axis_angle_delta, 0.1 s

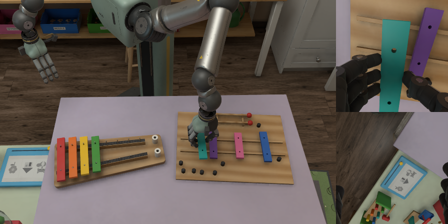R 484 40 204, 0 0 -100, 0 100 0, 126, tips 0 -75 145, 23 74 147, 0 74 147, -23 74 147. L 162 664 101, 3 -2 -100, -80 60 -3, 25, tips 0 22 145, 23 -21 147, 0 -21 146, -23 -21 147. Base. Camera 734 1154 1210, -39 -48 -79, -78 63 1

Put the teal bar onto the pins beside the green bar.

right position: 0.0 0.0 0.0
left position: 4.4 -3.2 0.0; rotation: -0.33 -0.29 0.90 1.1; gripper: 1.0; thumb: 0.0 -1.3 -0.4; index: 0.0 0.7 -0.2; middle: 0.0 0.6 -0.2; ring: 0.0 0.7 -0.2
base: 0.0 0.0 0.0
